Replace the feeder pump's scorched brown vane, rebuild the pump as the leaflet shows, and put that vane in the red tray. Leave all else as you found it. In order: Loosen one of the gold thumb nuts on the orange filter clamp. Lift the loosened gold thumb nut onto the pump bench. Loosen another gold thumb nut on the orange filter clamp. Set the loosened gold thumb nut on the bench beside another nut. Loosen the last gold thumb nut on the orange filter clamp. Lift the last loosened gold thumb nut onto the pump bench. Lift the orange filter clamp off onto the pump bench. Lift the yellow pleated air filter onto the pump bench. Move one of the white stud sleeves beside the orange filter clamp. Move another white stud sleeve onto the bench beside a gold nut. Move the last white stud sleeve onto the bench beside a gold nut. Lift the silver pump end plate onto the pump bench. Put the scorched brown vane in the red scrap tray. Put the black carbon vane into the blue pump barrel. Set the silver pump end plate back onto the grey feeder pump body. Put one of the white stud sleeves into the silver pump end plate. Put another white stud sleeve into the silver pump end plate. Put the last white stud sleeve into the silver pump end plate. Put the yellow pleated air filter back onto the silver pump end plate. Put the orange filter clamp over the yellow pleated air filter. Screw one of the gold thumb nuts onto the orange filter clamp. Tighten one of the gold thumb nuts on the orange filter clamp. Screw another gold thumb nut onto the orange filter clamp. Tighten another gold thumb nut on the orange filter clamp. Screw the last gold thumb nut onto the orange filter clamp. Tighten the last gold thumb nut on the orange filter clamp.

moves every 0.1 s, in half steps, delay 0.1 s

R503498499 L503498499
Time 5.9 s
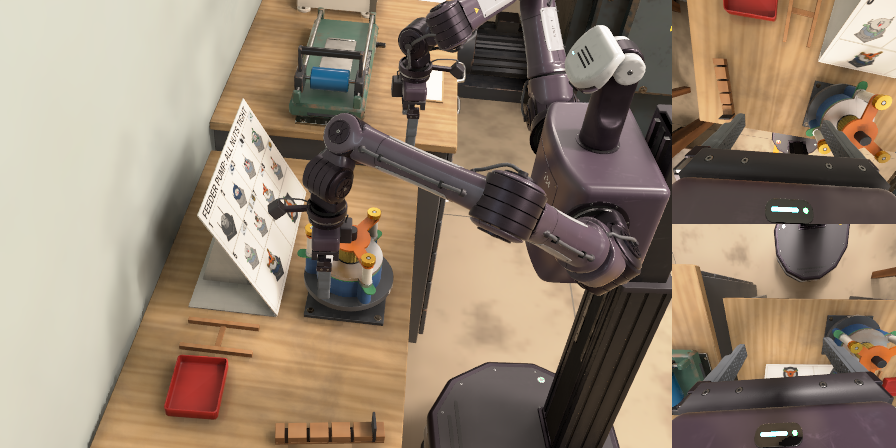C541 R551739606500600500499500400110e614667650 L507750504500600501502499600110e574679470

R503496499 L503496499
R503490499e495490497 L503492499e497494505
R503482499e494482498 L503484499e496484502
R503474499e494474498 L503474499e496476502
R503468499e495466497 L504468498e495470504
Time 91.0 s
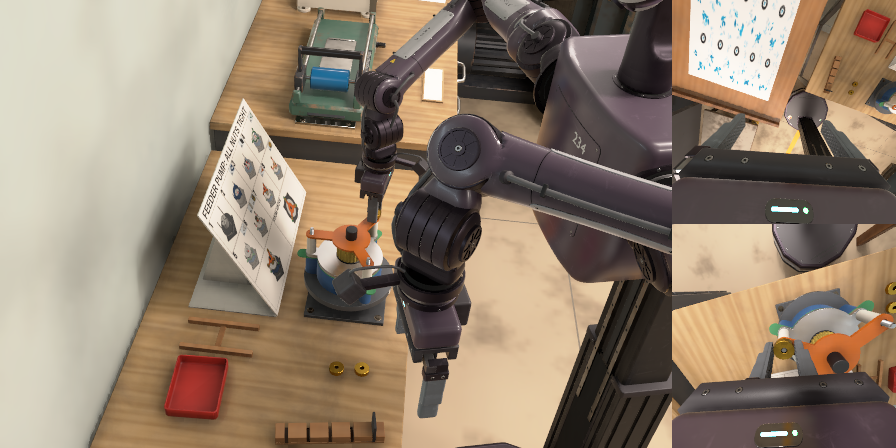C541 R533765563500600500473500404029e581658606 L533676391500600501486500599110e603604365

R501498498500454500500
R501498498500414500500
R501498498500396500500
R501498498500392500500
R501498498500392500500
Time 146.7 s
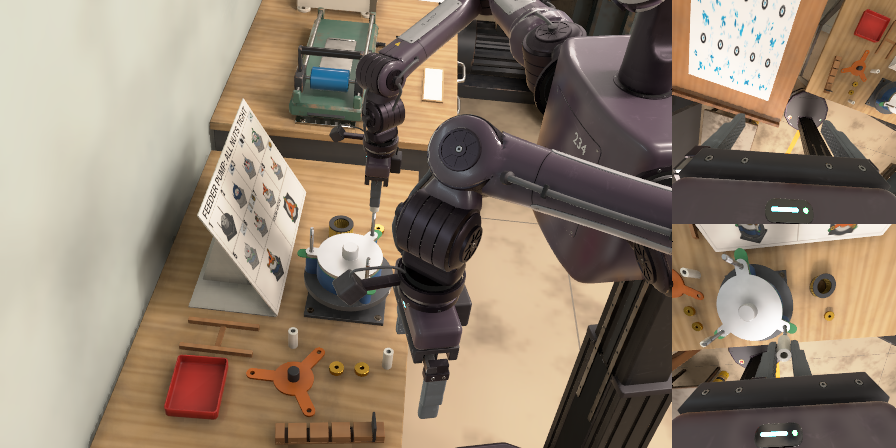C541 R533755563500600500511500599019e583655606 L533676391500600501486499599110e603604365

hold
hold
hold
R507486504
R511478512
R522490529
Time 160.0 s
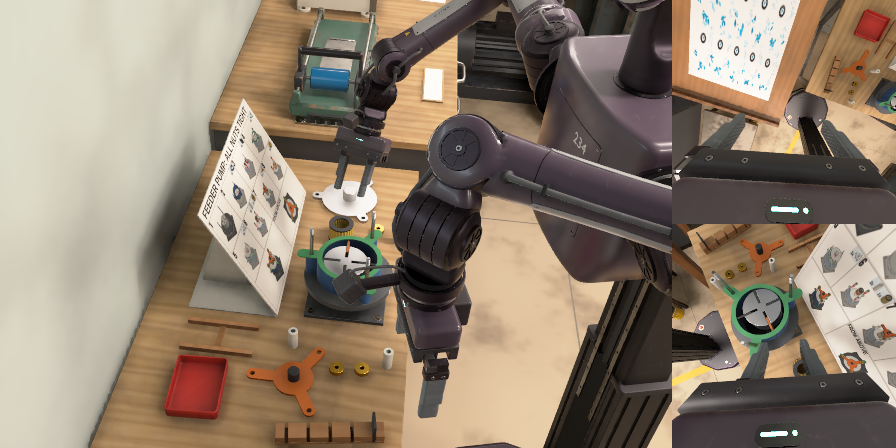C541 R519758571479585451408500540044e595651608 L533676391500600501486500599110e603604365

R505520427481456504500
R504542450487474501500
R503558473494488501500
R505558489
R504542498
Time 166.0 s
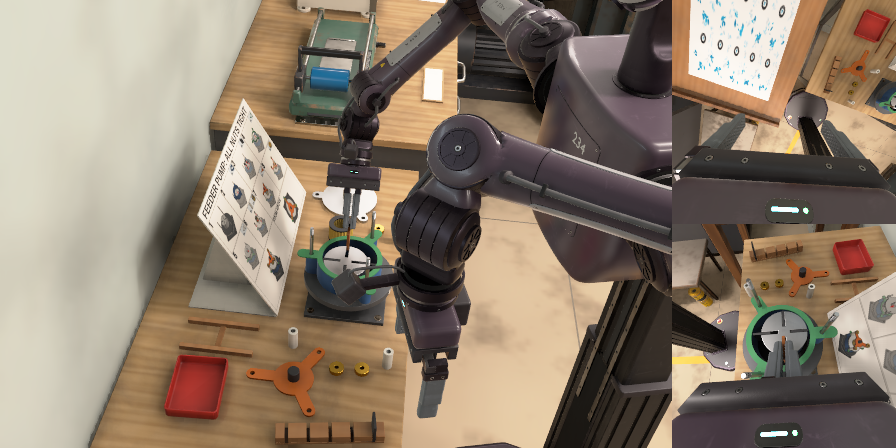C541 R520769556493576436401500510003e579659605 L533676391500600501486500599110e603604365

R492488487500502500500
R478480471501504503500
R460478447501508506500
R449480425502512508500
R448484412503516509500
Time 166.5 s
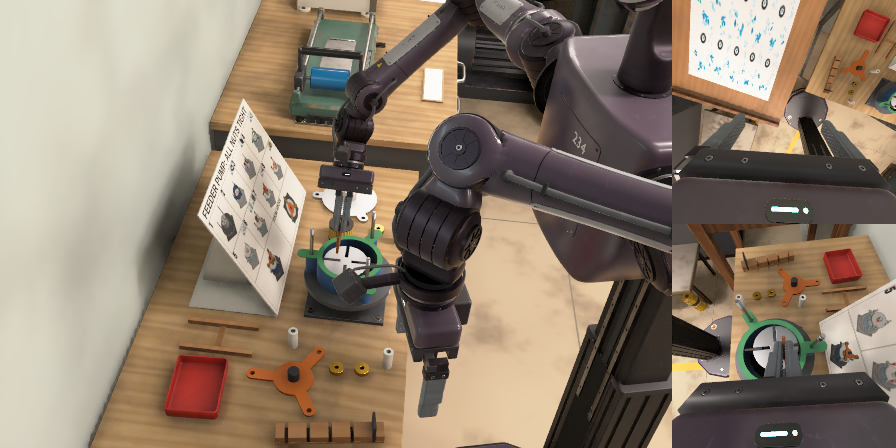C541 R513765548488576437401497515003e578659605 L533676391500600500486500599110e603604365

R450488409502518511500e466512487
R455494405502520511500e459514482
R457496402504520512500
R462502402504520512500
R459506406504520512500
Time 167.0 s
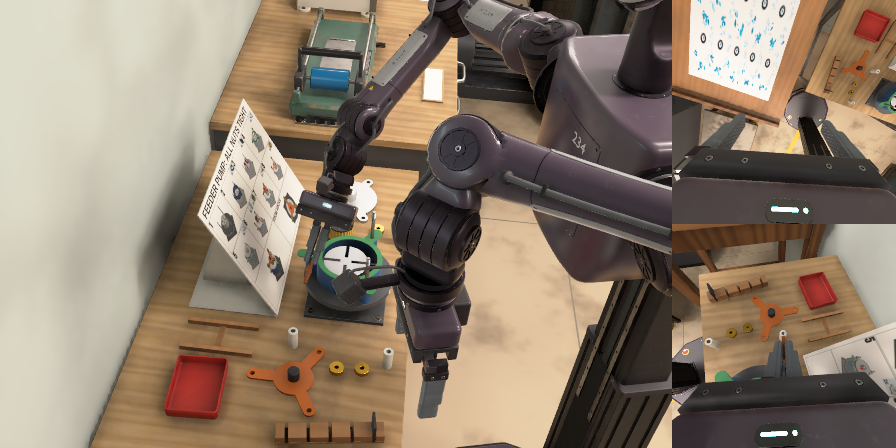C541 R499763521470576443406487532003e568664600 L533676391500600501486500599110e603604365

R454508407504520512500
R449514411505518511500
R442520418505518511500
R433520427505516511500e438542427
R427526437504514508500e439536421
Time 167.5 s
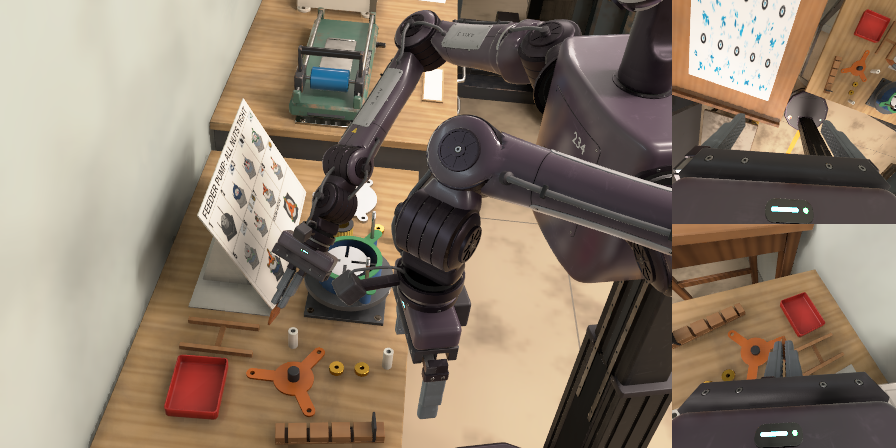C541 R484768497453574453415476547003e553675587 L533676391500600501486499599110e603604365

R418528446503512507500
R413530454504510505500
R412536463504510505500
R411542472502508504500
R415546480502504504500
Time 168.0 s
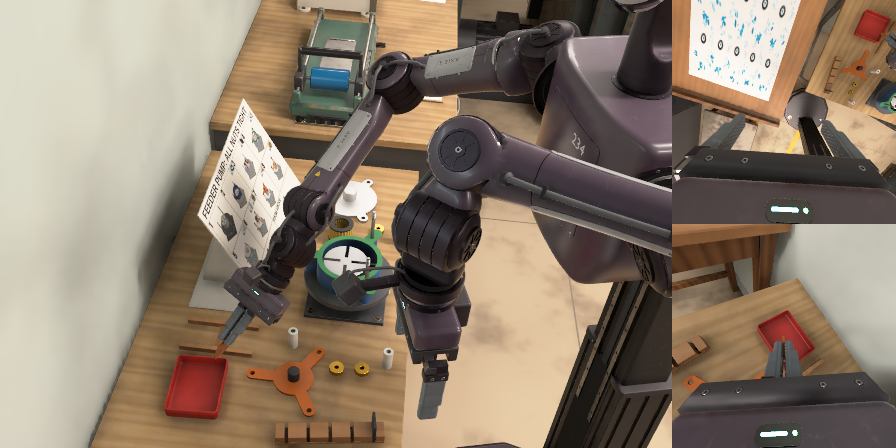C541 R460777483444573461422470555003e539685564 L533676391500600501486499599110e603604365

R434550487
R457552496
R479550503
R497546505
R503534507
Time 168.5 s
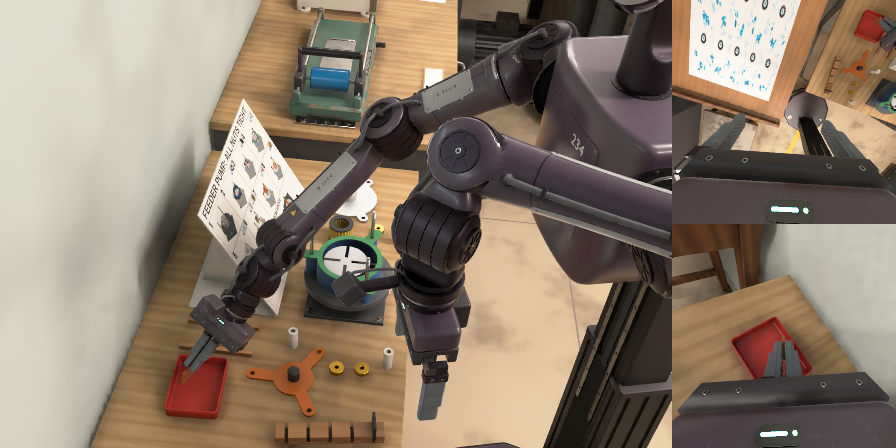C541 R445792479443573462423469556003e537694540 L533676391500600501486499599110e604604365

R506522506
R504510505
hold
hold
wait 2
R505500503500502500527
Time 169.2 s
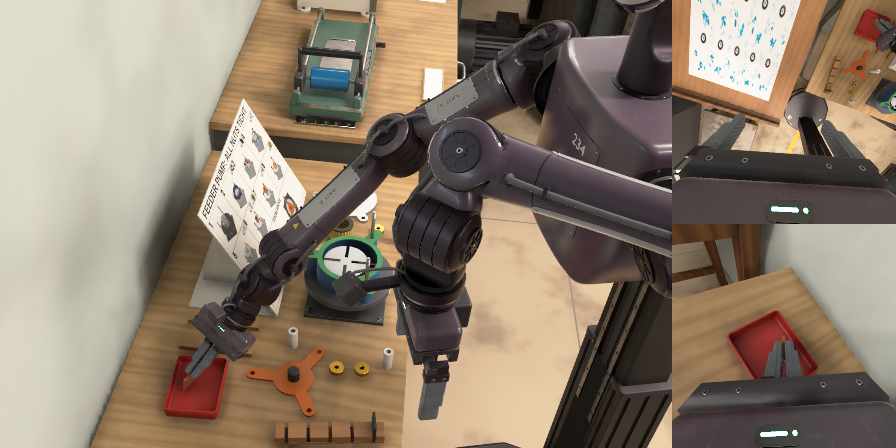C541 R446796480443573462423469556003e539697533 L533676391500600501486499599110e604604365

hold
hold
hold
hold
hold
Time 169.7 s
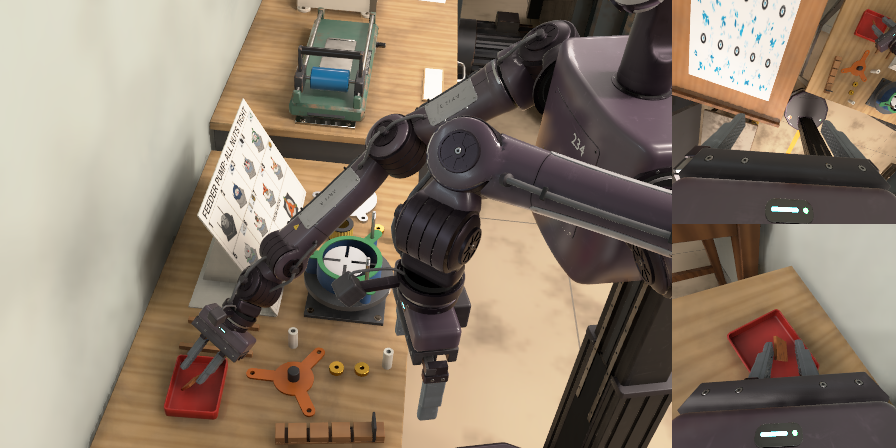C541 R446797480443573462423469556030e539698533 L533676391500600501486499599110e603604365

R503484502
R503466502
R511458502500498500500
R526460498499496497500
R548466489498492496500
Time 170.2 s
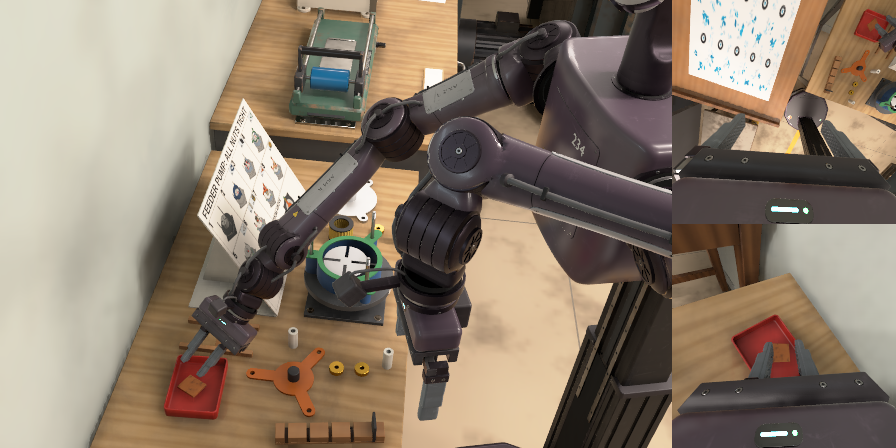C541 R447790480443573462423469556030e537694540 L533676391500600501486499599110e604604365

R579472478494484494500
R600480473494478491500
R609486469495476489500
R612490469493474488500
R612492469493472488500
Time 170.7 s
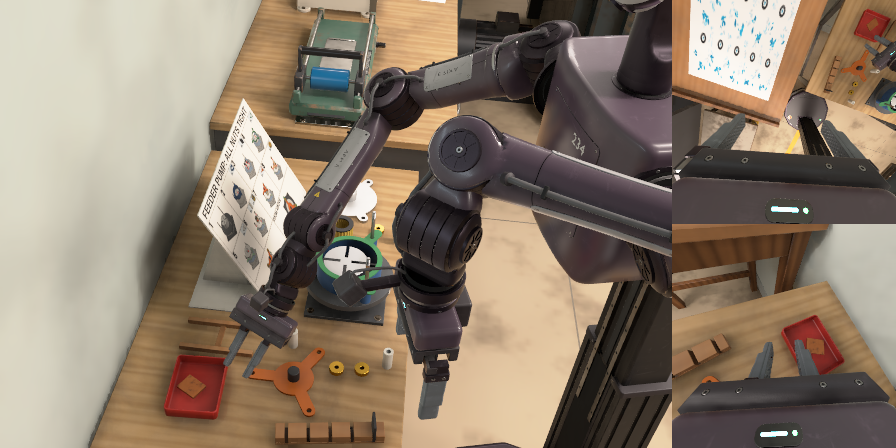C541 R471784473456575450412477542030e538689557 L533676391500600501486499599110e604604365

R614496470496472488500
R614498470496472488500
R612500469496474488500
R614502470497474486500
R614502473497472486500
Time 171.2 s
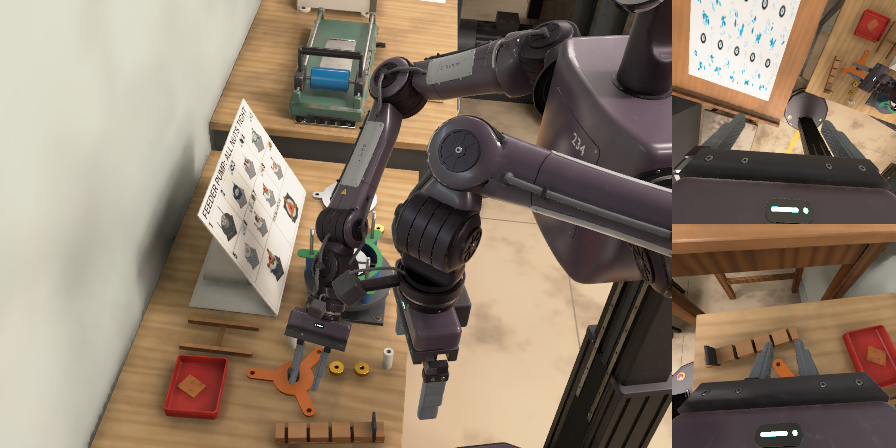C541 R502783464479576439402489519030e540687564 L533676391500600501486499599110e603604365

R613506471499474487500
R603512475499478490500
R586514478498482492500
R559520487499488494500
R530524494
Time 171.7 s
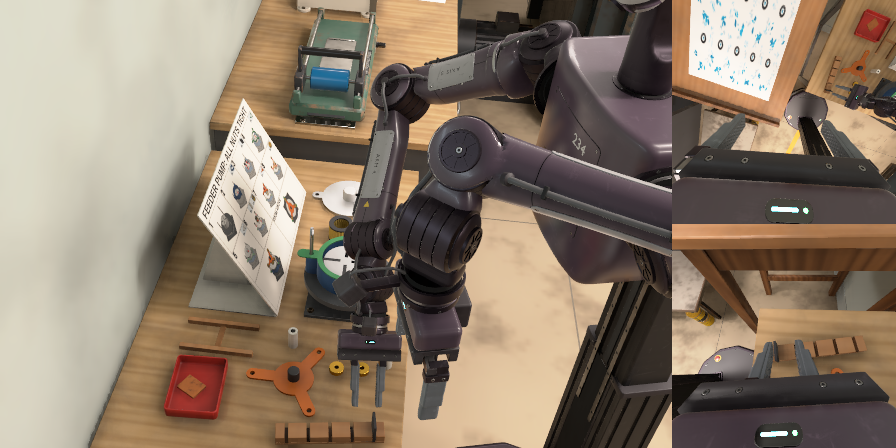C541 R529787457500577436400499498030e541690563 L533676391500600501486499599110e603604365

R510518499
hold
hold
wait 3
R502500501
R502502501500500500489
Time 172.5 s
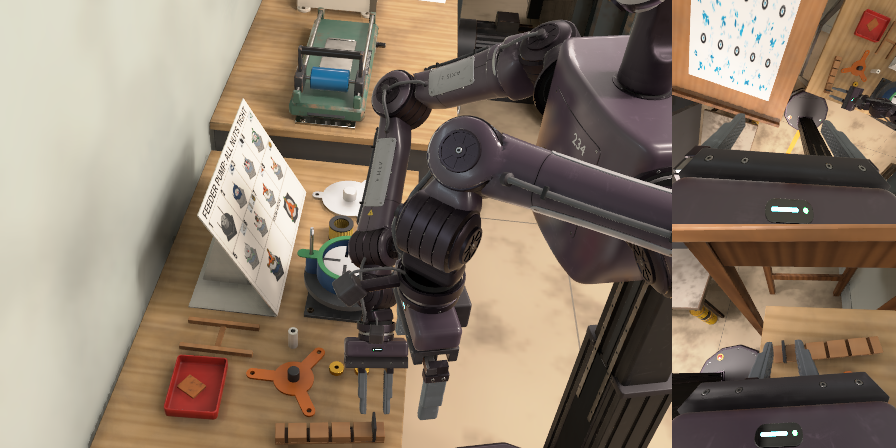C541 R531790456501577436400499497030e542692561 L533676391500600501486499599110e603604365

R503512502
R502522504499498497500
R502524504499496497500
R503518502500496500500
hold
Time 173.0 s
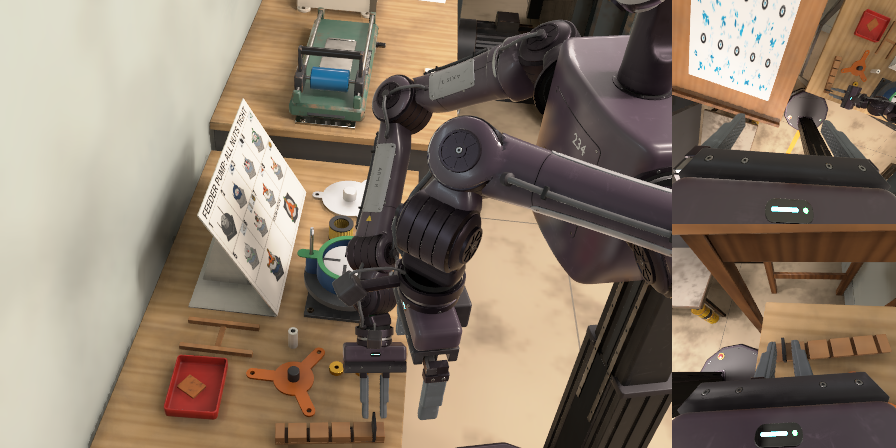C541 R531794456503576436400501496019e542694559 L533676391500600501486499599110e603604365

hold
hold
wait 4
R502500504
hold
R502500504
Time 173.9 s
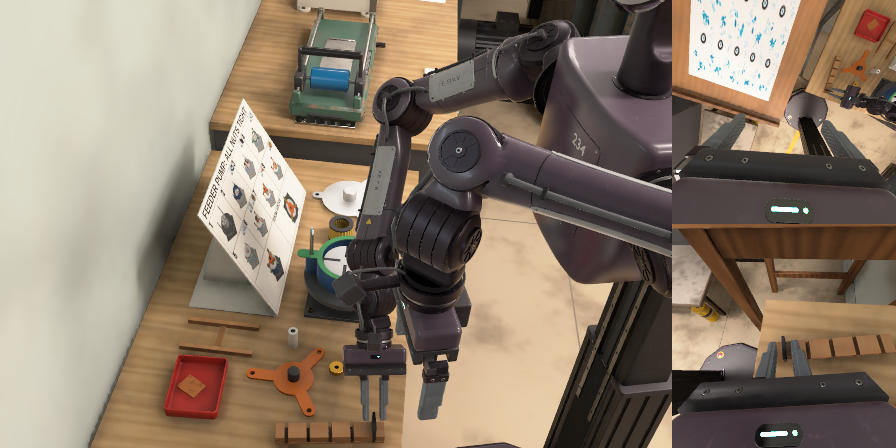C541 R532795457503577436400500495019e542694559 L533676391500600501486499599110e603604365

hold
hold
R502498501500500500480
hold
hold
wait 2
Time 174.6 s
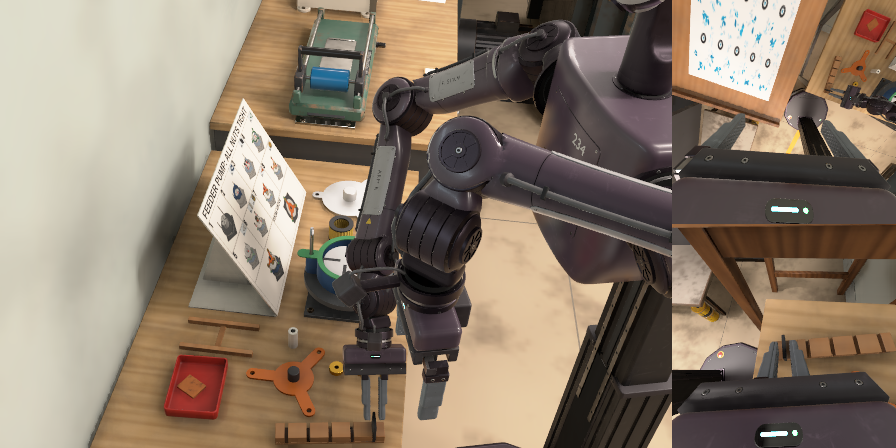C541 R532795457504577436400501495008e542694559 L533676391500600501486499599110e603604365

R502500501
R502498501
R502486501
R501470503
R501452510
R498436521
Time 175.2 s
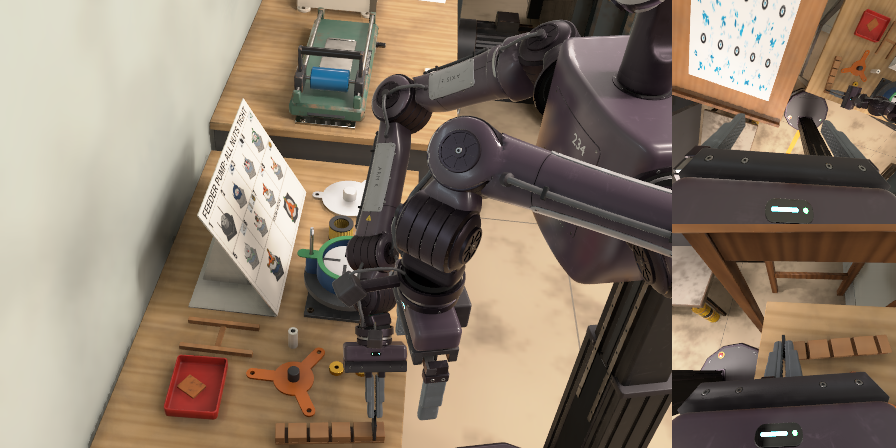C541 R532792457504577436400500495003e542693560 L533676391500600501486499599110e603604365

R497428541500502500500
R495426562
R494430575500502500500
R493434579498504499500
R491440583498504499500
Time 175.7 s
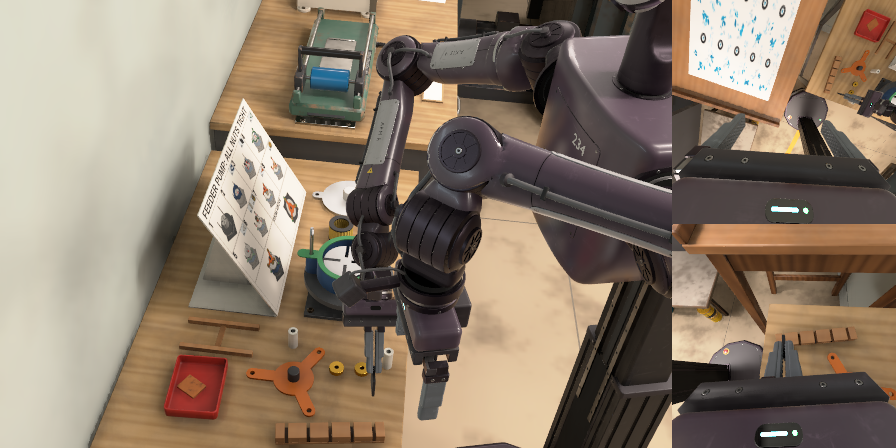C541 R530773470502577436400500497003e545680577 L533676391500600501486499599110e603604365

R491444585500502500500e543446562
R490448587500502500500e549446559
R491452590500504500500e557452555
R492456591500506500500
R491458593
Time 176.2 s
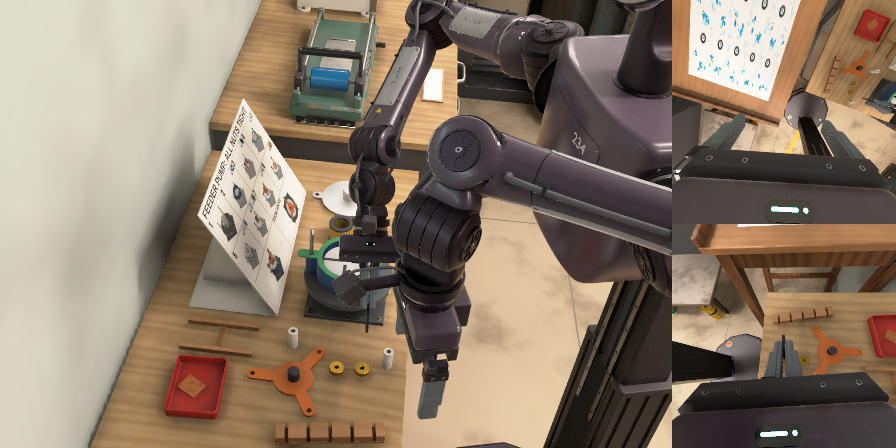C541 R527758494499577436400500501003e559666595 L533676391500600501486499599110e603604365

R490460594500504500500
R490466594500504500500
R489472596500504500500
R488478598501506498500
R487486599500506500500
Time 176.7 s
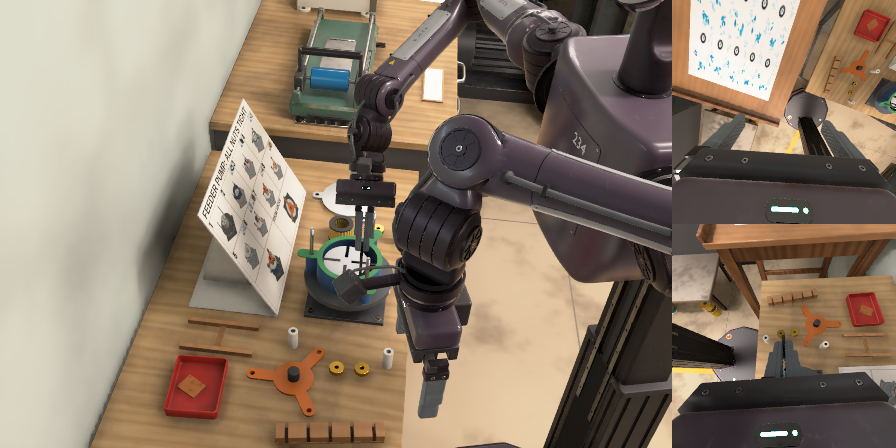C541 R524748520496576436400500505003e579656605 L533676391500600501486499599110e603604365

R490496599500504500500
R491512597500504500500
R490530592500504500500
R492554577
R495572554500502500500
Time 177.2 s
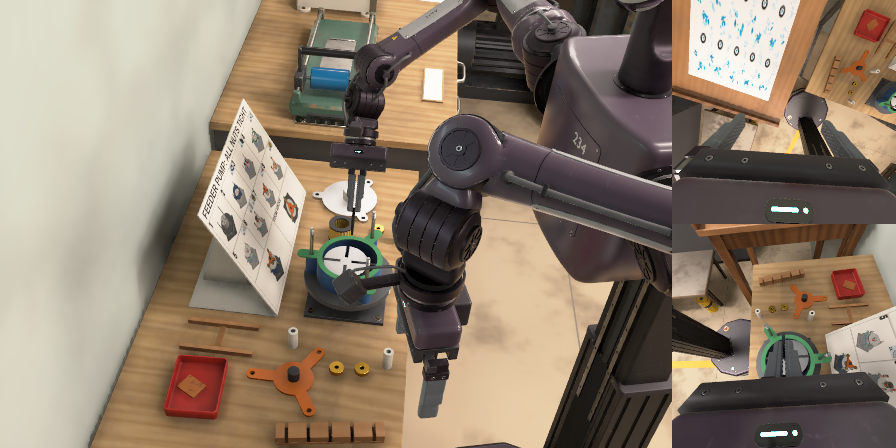C541 R521749548494576436401500510003e588653607 L533676391500600501486499599110e603604365

R499574531
R500566514
R502548504
R504528498
R506512499
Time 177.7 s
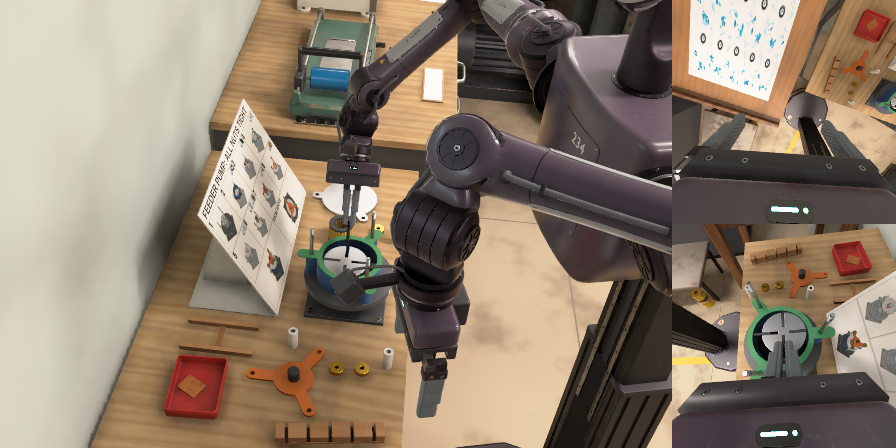C541 R519768556493576435401500511003e579658605 L533676391500600500486500599110e603604365

hold
hold
hold
hold
hold
hold
